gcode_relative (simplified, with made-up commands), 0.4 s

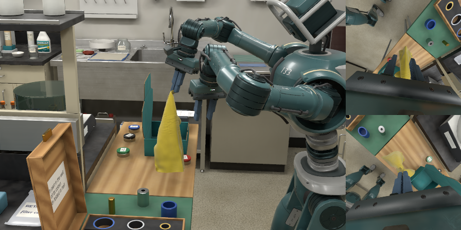R 475 -38 341, 27 2 -96, 85 -48 23, 2. L 373 112 297, 15 -19 -97, 89 46 4, 35. Base. Camera 339 1445 760, 9 -94 -33, -100 -10 1

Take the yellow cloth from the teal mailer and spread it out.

T1 G91 G1 X66.0 Y21.0 Z-7.8 A6.4 B3.0 C-25.5 S0.0
T2 G91 G1 X3.8 Y-2.7 Z-41.7 A-10.3 B-5.0 C23.7 S34.5
